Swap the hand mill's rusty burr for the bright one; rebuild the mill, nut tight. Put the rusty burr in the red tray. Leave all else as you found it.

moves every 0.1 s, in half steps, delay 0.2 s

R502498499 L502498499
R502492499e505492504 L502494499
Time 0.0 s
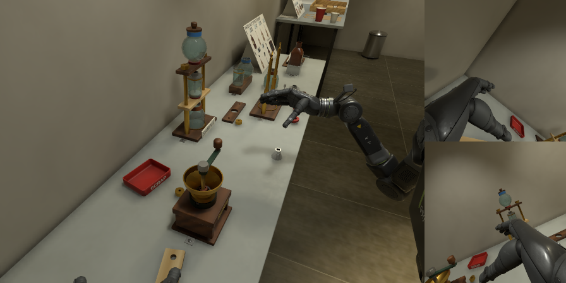C535 R552601433413531460451463579096t515488623i521606624m504606625r487607622l472604602e656652411 L477588294486522596599499515096t515512623i521394624m504394625r487393622l472396602e544647261

R502482499e514476510 L502482499e507484483
R503468498501500502500e522458511 L503466498501500502500e514468471
R504456499e524446513 L505454497e517456468
R503446498e519438516 L504446499e513446474
R502442499e513438518 L502442499e509442474
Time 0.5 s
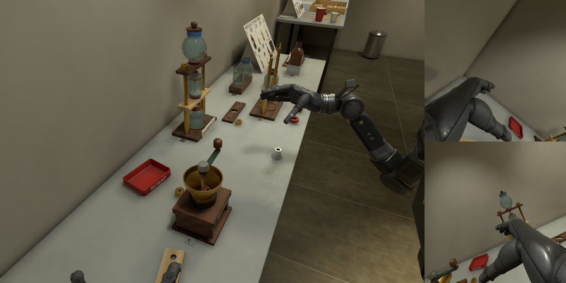C535 R552596433413530460451463579096t515488623i521606624m504606625r487607622l472604602e658647413 L477583294486522597599499515096t515512623i521394624m504394625r487393622l472396602e545643258

R500450500e512442511 L500448500e511446480
R500458500e512448504 L500458500e514452488
R500458500e511448502 L500460500e515452490
R500458500e511448505 L500458500e514452488
R500458500e511450505 L499460498e511454488
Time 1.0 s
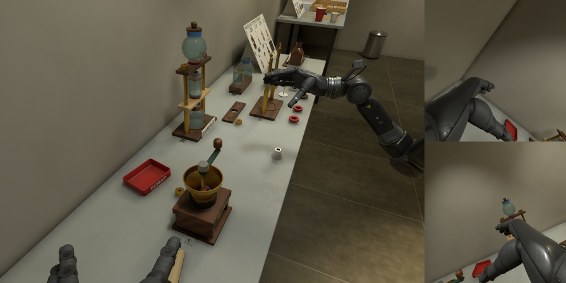C535 R552582433413530461451463579096t515488623i521606624m504606625r487607622l472604602e662632417 L478569294486522597599499514096t515512623i521394624m504394625r487393622l472396602e548629252

R498458501e509450506 L497458500e509454489
R498460501e508452504 L498460501e510454490
R498458501e508450504 L498458501e509452489
R500460500e511448505 L500462500e509454489
R499460498e512448506 L500460500e509454489
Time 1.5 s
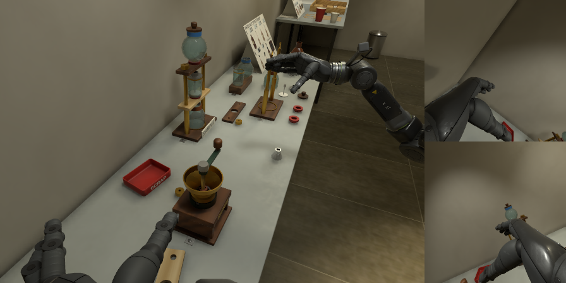C535 R552572433413530461451463579096t515488623i521606624m504606625r487607622l472604602e664618418 L477558294486522597599499514096t515512623i521394624m504394625r487393622l472396602e551616249

R500462500e510448508 L498462501e508454487
R498466501e512450506 L497468500499500498500e511456485
R498478501499500498500e516454501 L497478500e516464484
Re511470502 Le512478486
hold
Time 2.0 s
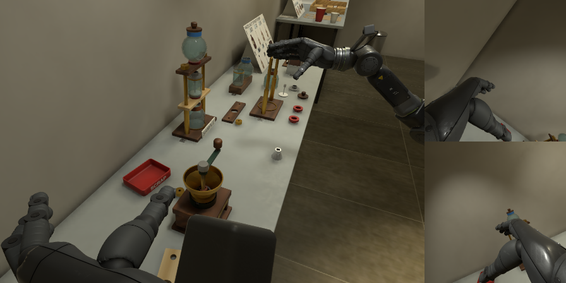C535 R552562433413530461451463579096t515488623i521606624m504606625r487607622l472604602e667605420 L477549294486522596599499514096t515512623i521394624m504394625r487393622l472396602e553604246

hold
hold
hold
hold
B504495503
B513484508
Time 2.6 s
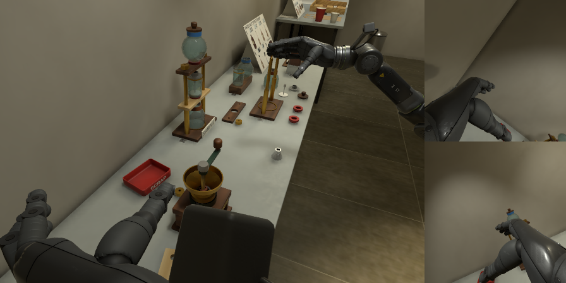C535 R552562433413531460451464579096t515488623i521606624m504606625r487607622l472604602e669601420 L477549294486522596599499514096t515512623i521394624m504394625r487393622l472396602e555602244

B522473515
R494506516 B530464520
B535458523
B538455524
B537455524
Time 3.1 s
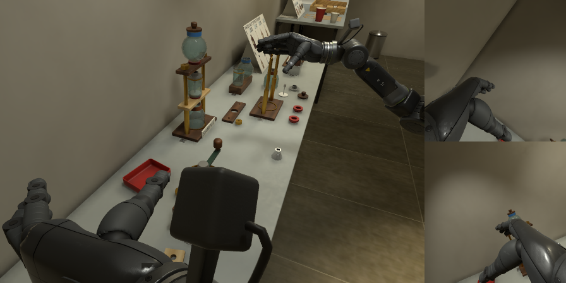C535 R544561442415531457448463577096t515488623i521606624m504606625r487607622l472604602e661601434 L475549300482522596598499518096t515512623i521394624m504394625r487393622l472396602e554601254

B533460521
B527468518
B518479512
B509489506
hold
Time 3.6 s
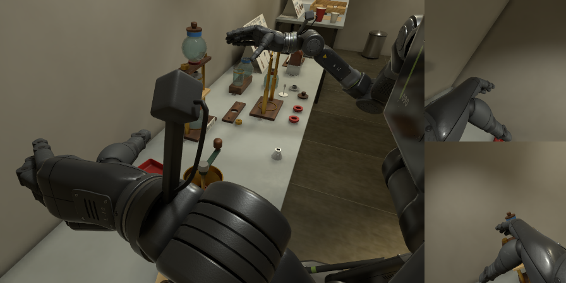C535 R524562465419531450441464573096t515488623i521606624m504606625r487607622l472604602e642601464 L467549317475523594596499526096t515512623i521394624m504394625r487393622l472396602e550602275

hold
hold
hold
hold
hold
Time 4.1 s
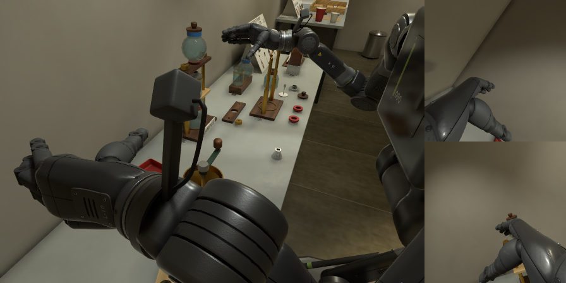C535 R522561464419531449441463572096t515488623i521606624m504606625r487607622l472604602e639601467 L466549316473522594596499528096t515512623i521394624m504394625r487393622l472396602e550602278

hold
hold
hold
L499502503498502501500
L497512511494504501500
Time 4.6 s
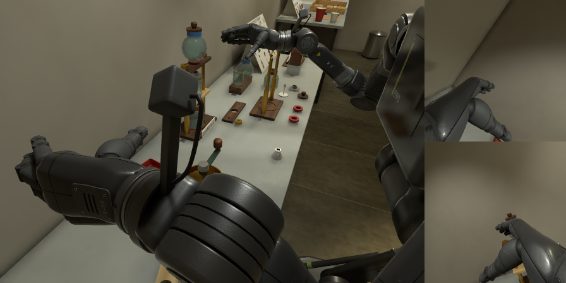C535 R522562465420531449441463572096t515488623i521606624m504606625r487607622l472604602e639601467 L466549317474522594596499527096t515512623i521394624m504394625r487393622l472396602e550602278

L492526520486510503500
L491544530478518505500
L490562541472526508500
L491580548466532509500e503494485
L494596548463536510500e503492480
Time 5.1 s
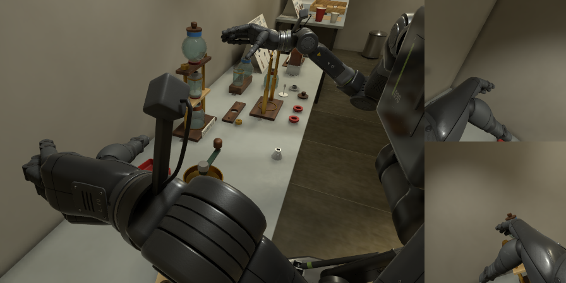C535 R522562465420531449441463572096t515488623i521606624m504606625r487607622l472604602e639601467 L465555321480531593598503520096t515512623i521394624m504394625r487393622l472396602e550601277

L497608542462538513500e503492480
L501620540463540515500e504494482
L506624533464540517500e505492479
L511624521465538516500e506492481
L514620510469536514500e504492482
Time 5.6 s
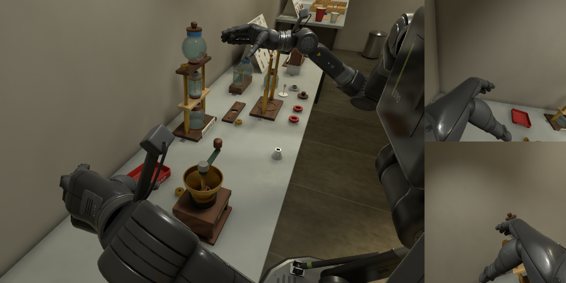C535 R522562465420531449441463572096t515488623i521606624m504606625r487607622l472604602e639601467 L465582333504559581598515484096t515512623i521394624m504394625r487393622l472396602e550599273

L518610504475532513500e505492484
L517594498480528513500e504494487
L515574494485522510500e503494489
R500500500 L510554493488516506500e501496493
L506532495493508504500e500498496
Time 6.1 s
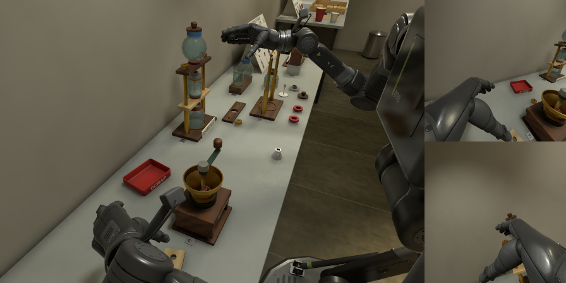C535 R522562465420531449441463572096t515488623i521606624m504606625r487607622l472604602e639601467 L469611335517577561586518453096t515512623i521394624m504394625r487393622l472396602e552597269

L504512498496504502500
hold
hold
hold
hold
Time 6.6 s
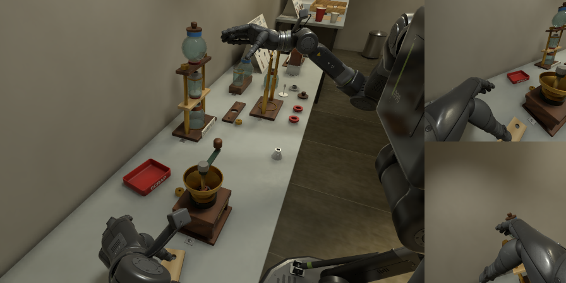C535 R522562465420531449441463572096t515488623i521606624m504606625r487607622l472604602e639601467 L471621334520583553580517443096t515512623i521394624m504394625r487393622l472396602e552597268

hold
hold
L500498500
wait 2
L500498500
R498496496496498500500
R496492488488496502500
R493488481479492504500e493502499
R491484473470488507500e491500500
R488478468459484508500e486502503
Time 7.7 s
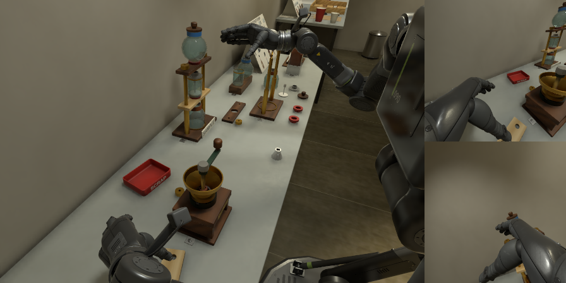C535 R521561464420527446440467573096t515488623i521606624m504606625r487607622l472604602e639601467 L471621334520583553580517443096t515512623i521394624m504394625r487393622l472396602e552597268

R488472464450482508500e479506499
R486466460443478507500e477506499
R486458456434474507500e473504500
R486454456425470508500e471504501
R487452457417464505500e466504500
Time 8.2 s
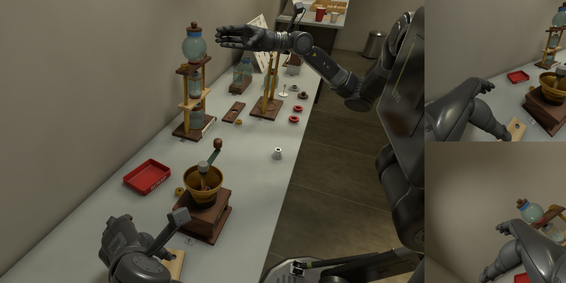C535 R518552454430494429429494570096t515488623i521606624m504606625r487607622l472604602e634602467 L471621334520583553580517443096t515512623i521394624m504394625r487393622l472396602e552597268

R487448462411460501500e463504499
R487448466403456496500e460502501
R483450471399452492500e457502500
R478454475397448488500e453500500
R475458477392442484500e451496501
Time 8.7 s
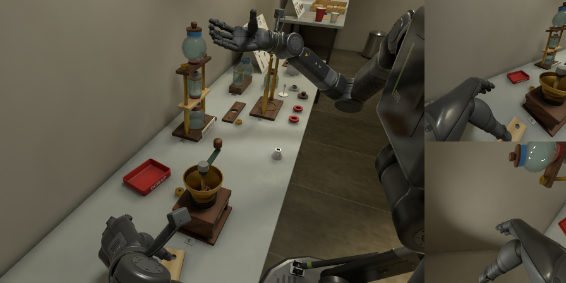C535 R515537444455435439411536527096t515488623i521606624m504606625r487607622l472604602e625603467 L471621334520583553580517443096t515512623i521394624m504394625r487393622l472396602e552597268

R468466478390438479500e451494501
R461474477389434472500e448492500
R455484474390430467500
R449494468390428462500
R446502461390426458500
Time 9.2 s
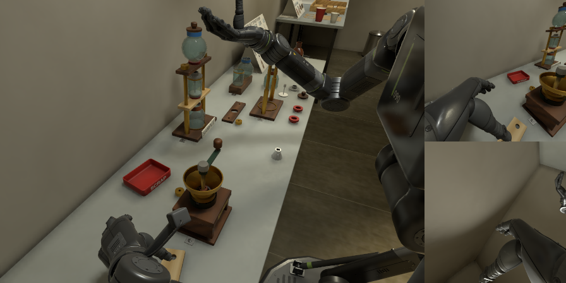C535 R506527440457410500429534438096t515488623i521606624m504606625r487607622l472604602e612603467 L471621334520583553580517443096t515512623i521394624m504394625r487393622l472396602e552597268

R443512451392426453500
R444520439394428449500
R446526427396428444500
R451530415399432440500e445468504
R458532407405440434500
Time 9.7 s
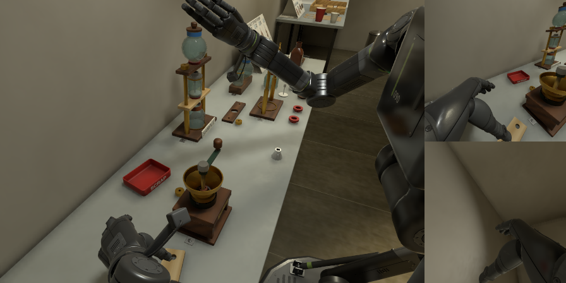C535 R489532428414458528487464408096t515488623i521606624m504606625r487607622l472604602e597599466 L471621334520583553580517443096t515512623i521394624m504394625r487393622l472396602e552597268

R466538396410446427500
R476548389421454422500e436446506
R488560391432466418500e438436510
R502570404445478416500e444432509
R516580417457488417500e449432506
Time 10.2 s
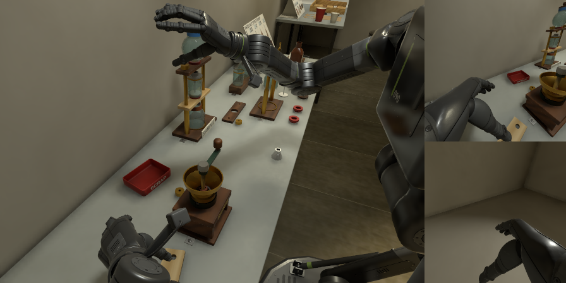C535 R479544402403523492484414452096t515488623i521606624m504606625r487607622l472604602e581589466 L471621334520583553580517443096t515512623i521394624m504394625r487393622l472396602e552597268

R526584437467498420500e455434505
R534586453476506424500e460436505
R537582472484512430500e465438502
R538574487490516438500e471442501
R540566499495520444500e476446501
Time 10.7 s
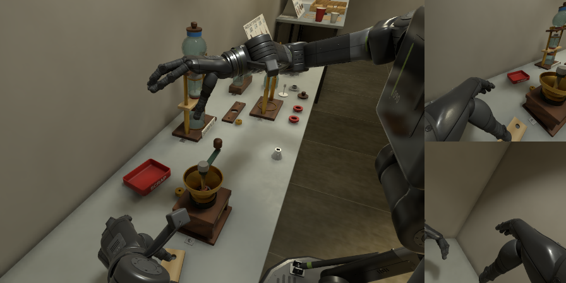C535 R485571380447577466423439482096t515488623i521606624m504606625r487607622l472604602e568572468 L471621334520583553580517443096t515512623i521394624m504394625r487393622l472396602e552597268

R539558509500522453500e479452499
R537550515504522460500e484458499
R532540517505520466500e488466499
R528530519504516473500e491470500
R520522517504512482500e494478501
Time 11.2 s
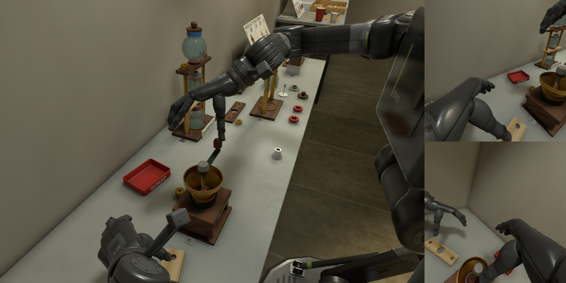C535 R495587381477593470403476499096t515488623i521606624m504606625r487607622l472604602e563559468 L471621334520583553580517443096t515512623i521394624m504394625r487393622l472396602e552597268

R514512513503508489500e496484500
R508504507502504495500
hold
R503498501
hold
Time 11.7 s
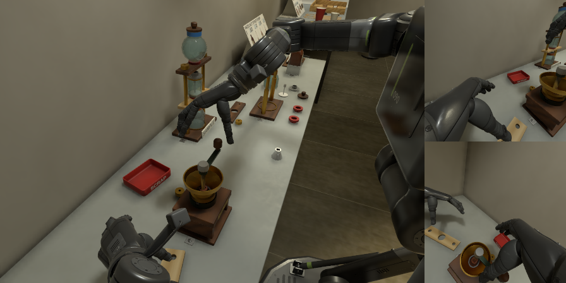C535 R500593385489596475401491509096t515488623i521606624m504606625r487607622l472604602e561554468 L471621334520583553580517443096t515512623i521394624m504394625r487393622l472396602e552597268

hold
hold
hold
R504496503
hold
R504496503
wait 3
Ri501500500r500494501l500499501
Ri502500500m501500500r500467498l502482507
Rm502500500r502439474l505451500
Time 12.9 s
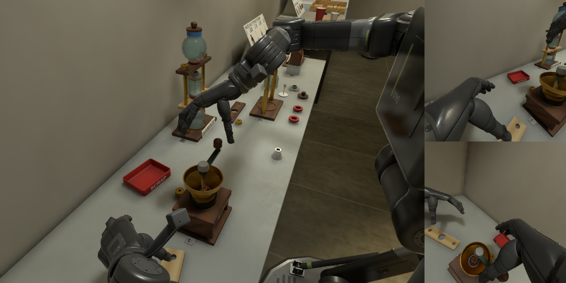C535 R500592385489596475401491509096t515488623i521606624m504606625r487607622l472604602e561554468 L471621334520583553580517443096t515512623i521394624m504394625r487393622l472396602e552597267

Ri502500500m502500500r502446453l507438474
Rr504471452l505458454
Rr502495473l504485462
Rr500499489l500501482
Rr500500495l500501494
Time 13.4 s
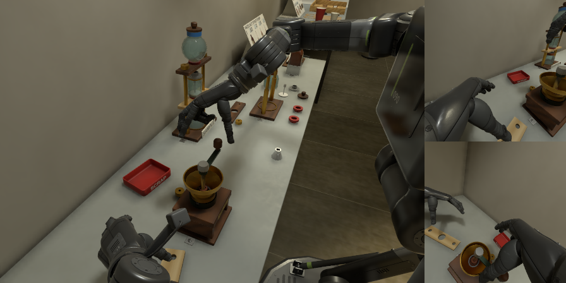C535 R500592385489596475401491509096t515488623i524605624m506606625r490540574l478538571e561554468 L471621334520583553580517443096t515512623i521394624m504394625r487393622l472396602e552597268

R502500499502508499500t500501500i500497501l500501496
R501502497503522496500t500509502i499493502m500496500r500500497
R502506495503534494500t500501501i500496501m500498500r500500499
R501508493503538494500t500504501i500497500m500495500
R501508493505538493500t500505500i500497499m500495500r500500501
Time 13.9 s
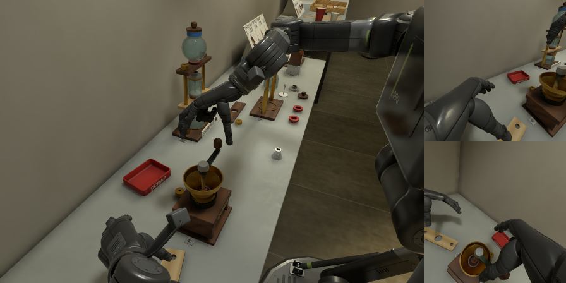C535 R500593384489597477402493519095t515492624i524601626m506604625r490540565l478539560e559554466 L471621334520583553580517443096t515512623i521394624m504394625r487393622l472396602e552597268

R502506495504538491500i500496500m500495500
R502506495504538491500t500504500i500495500m500495500e471498449
R502508495505538493500t500504500i500496500m500495500
R501508493505538493500t500505500i500496500m500495500e474490450
R501508493503538494500i500496500m500495500e474476450
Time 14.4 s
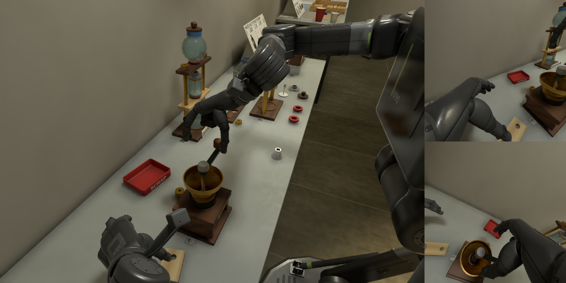C535 R500595383489598485414499551083t515498624i524594626m506597625r490540566l478540560e552556454 L471621334520583553580517443096t515512623i521394624m504394625r487393622l472396602e552597268

R499506494503538494500t500504500i500495500m500495500e474460450
R500506496505538493500t500504500i500495500m500495500e476456449
R500506496505538493500t500504500i500495500m500495500e479456450
R500506496504540491500t500504500i500495500m500495500e481460447
R499508494504540491500t500504500i500495500m500495500e485464445
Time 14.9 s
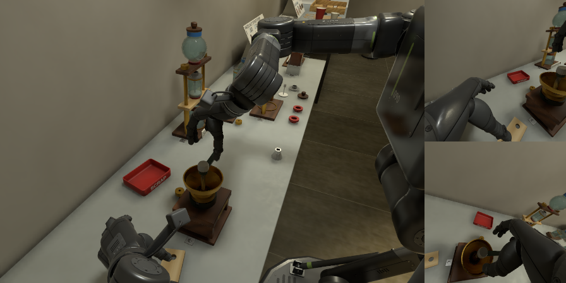C535 R499598381492599492437501578068t515505624i523587625m506589625r490540566l478540560e545549441 L471621334520583553580517443096t515512623i521394624m504394625r487393622l472396602e552597268

R499506494503538494500t500504500i500495500m500495500e488480447
R500508496503538494500t500508500i500495500m500495500
R500510496505538493500t500504500i500495500m500495500
R502516495503534494500t500504500i500495500m500495500
R502528495502524495500t500504500i500496500m500495500
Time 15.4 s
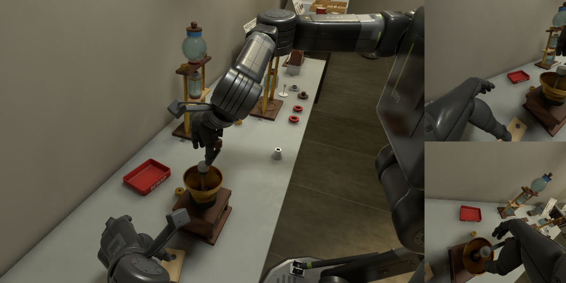C535 R499600380496600497465501594055t515511625i523580625m506582625r490540566l478540560e542543428 L471621333520583553580517443096t515512623i521394624m504394625r487393622l472396602e552597268

R502532499501514497500m500495500
R501532502t500504500
R501524502500502500500t500506499i500496499m500497499r500500499
R503512501t500501500i500499500m501500500r499500500
Rt500501500r500500501
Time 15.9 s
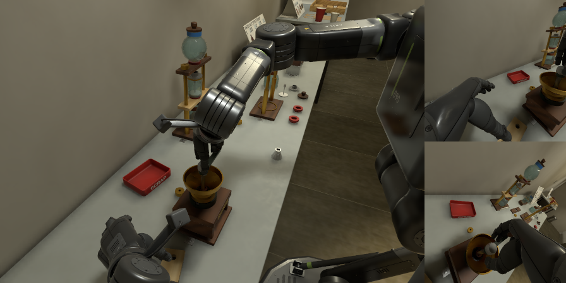C535 R498607379500600500484500599043t515517625i523575625m506575625r490540566l478540560e542549420 L471621334520583553580517443096t515512623i521394624m504394625r487393622l472396602e552597268

Rt500499500r500500501
Rt500504500i500495500m500495500
Rt500505500
Ri500495500m500495500
Rt500504500i500495500m500495500
Rt500504500i500495500m500495500
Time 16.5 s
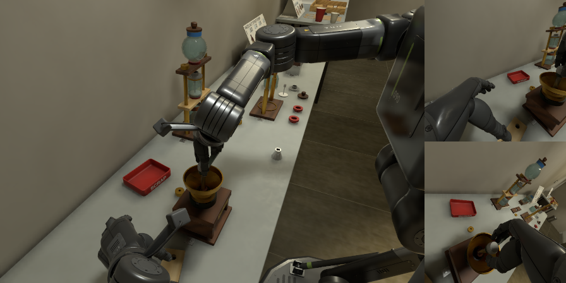C535 R498609379500600500485500599033t515522624i523570625m507570625r490540567l478540559e542550420 L471621334520583553580517443096t515512623i521394624m504394625r487393622l472396602e552597268

Rt500504500i500495500m500495500
Rt500504500i500495500m500495500
Rt500505499i500497499m500498499r500500499
Rt501519494i499492497m499492496r500500497l501500498
Rt503531488i498486494m499486493
Rt503533486i497484494m499484493r500500497l501500497
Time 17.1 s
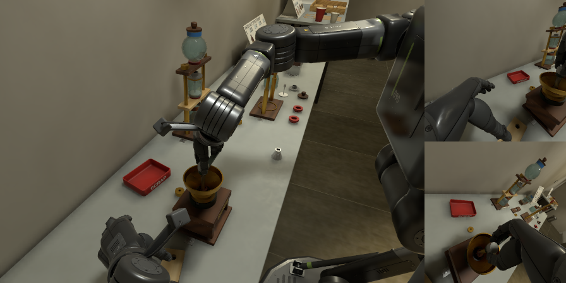C535 R498609379500600500485500599023t515526625i524564626m507564626r490540566l478540559e542550420 L471621334520583553580517443096t515512623i521394624m504394625r487393622l472396602e552597268

Rt503533486i497483494m499483492r500500497
Rt502526490i498487496m499486494r500500497l501500498
Rr500500497l500500498
Rt502529489i498485495m500484494r500500497l500500498
Rt502532486i497484494m500483492l500500498
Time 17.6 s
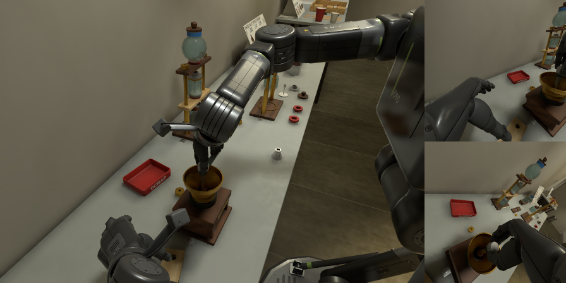C535 R498609378500600500485500599019t516529624i524562625m506564625r490540562l479540556e542550420 L471621334520583553580517443096t515512623i521394624m504394625r487393622l472396602e552597268

Rr500501497l500501498
Rt501527490i497487496m499486494l500501498
Rt501526490l500501498
R504496503500480500500t502531487i497485494m499484493r500501499e499486512
R504498503500436500500t502533486i497484493m500483492l500501499
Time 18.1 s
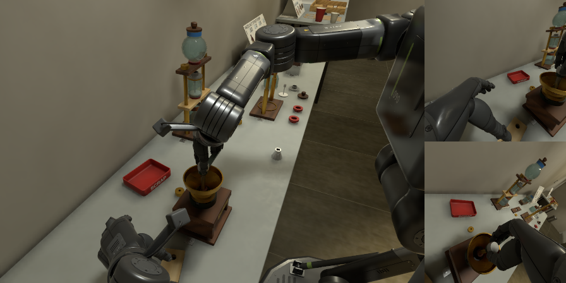C535 R498609379500600500485500599019t516529624i524562625m506564625r490540557l478541552e542550420 L471621334520583553580517443096t515512623i521394624m504394625r487393622l472396602e552597268

R504498503500402500500r500501499
R504496503500388500500i498484494r499501499
R504498503500406500500r499502499e516490578
R504496503500448500500
hold
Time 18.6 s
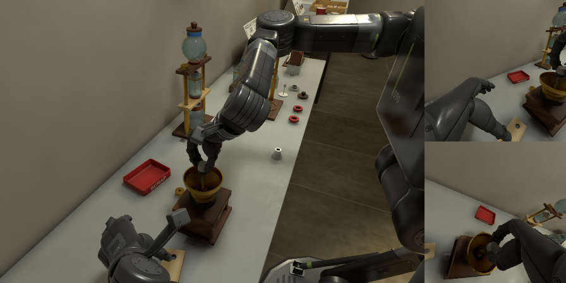C535 R498609378500600500425500567019t517529624i524562625m507563625r490542556l478542551e543545433 L471621334520583553580517443096t515512623i521394624m504394625r487393622l472396602e552597268

hold
hold
R502498504498456501500t499526490i497488496m498487495
R502498504498410501500t498519493i498492497m498491496
R503498505498386501500t499519494e535480588
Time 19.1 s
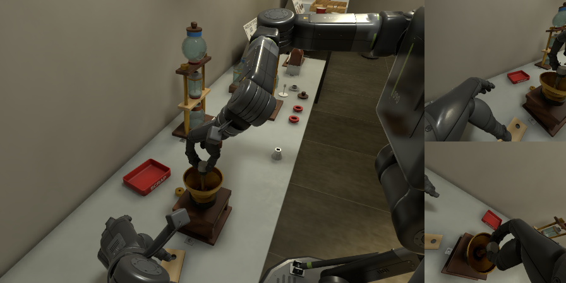C535 R498609378500600500416500554019t517529624i525562625m507564625r490543556l478542551e544545438 L471621333520583553580517443096t515512623i521394624m504394625r487393622l472396602e552597268

R503498505500388500500t499520493i498491497m500490496
R502496504500398500500t499522493i498490497e531478560
R502498504500406500500e521464536
R502498504498414501500t499520494
R502498504498428501500
